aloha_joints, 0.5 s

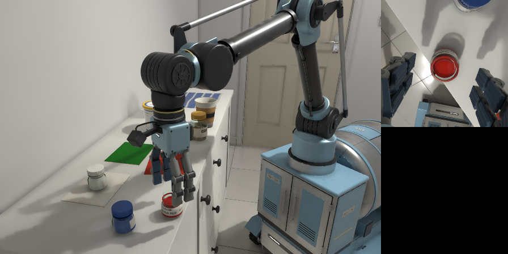R joints -13 33 103 0 89 13, 1041 185 73, 0 1 -100, 0 -100 -1, 85. Camera 1281 665 424, -48 -80 -37, -85 52 -1
[-0.231, 0.575, 1.797, 0.003, 1.554, 0.231, 0.71]

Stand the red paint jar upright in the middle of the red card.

[-0.230, 0.601, 1.875, 0.003, 1.555, 0.229, 0.71]
